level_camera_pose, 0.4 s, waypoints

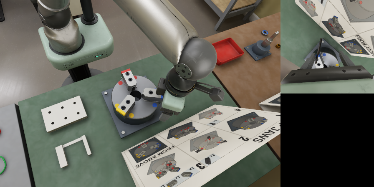R 121 466 195, 0 100 0, -27 0 -96, 80. Base. Camera 618, 8 89 44, 100 -9 0
R530616299500600500473500404080 B500500500

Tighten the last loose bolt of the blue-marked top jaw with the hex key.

R518617295500600500477500403080
